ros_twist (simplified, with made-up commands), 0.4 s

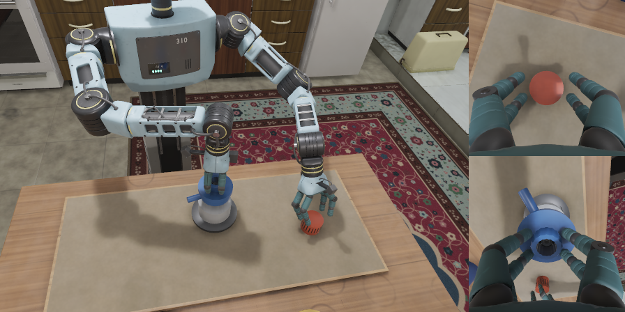R 514 11 171, 0 0 -100, -90 43 0, 41, tips 18 -28 131, 19 29 131, -19 28 131, -19 -29 131. L 662 272 84, 48 3 -88, 6 -100 0, 62, tips 19 39 131, 19 -39 131, -19 -39 131, -19 39 131. Base. Camera 1034 -204 883, -61 31 -73, 38 92 7

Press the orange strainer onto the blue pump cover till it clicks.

right_twist: {linear: {x: -0.001, y: 0.001, z: 0.002}, angular: {x: 0.01, y: 0.01, z: 2.07}}
right_gripper: {position: 0.041}
right_thumb: {thumb_x: 0.000, thumb_y: 0.000, thumb_z: 0.000}
right_index: {index_x: 0.000, index_y: 0.000, index_z: 0.000}
right_middle: {middle_x: 0.000, middle_y: 0.000, middle_z: 0.000}
right_ring: {ring_x: 0.000, ring_y: 0.000, ring_z: 0.000}
left_twist: {linear: {x: -0.001, y: 0.000, z: -0.067}, angular: {x: 0.00, y: 0.00, z: 0.00}}
left_gripper: {position: 0.063}
left_thumb: {thumb_x: 0.000, thumb_y: 0.000, thumb_z: 0.000}
left_index: {index_x: 0.000, index_y: 0.000, index_z: 0.000}
left_middle: {middle_x: 0.000, middle_y: 0.000, middle_z: 0.000}
left_ring: {ring_x: 0.000, ring_y: 0.000, ring_z: 0.000}
cmd_vel: {linear: {x: 0.000, y: 0.000}, angular: {z: 0.000}}
